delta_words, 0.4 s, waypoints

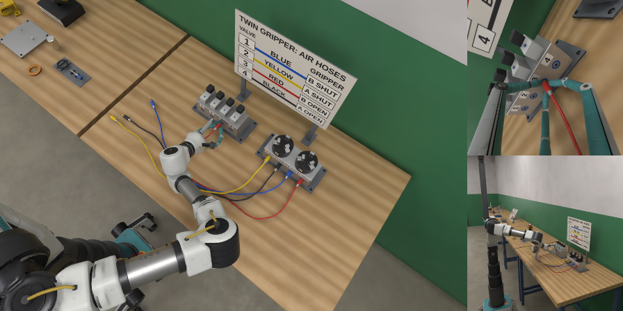R -57 1067 570, 47 51 72, -27 86 -43, 19, tips 0 -15 198, 14 9 199, -14 9 199. Camera 1998, 0 92 38, 100 -1 0

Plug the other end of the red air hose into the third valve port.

R left 5 down 2 near 6 tipnear 1 cw 2 tipleft 1 open 1i499500500m500500500
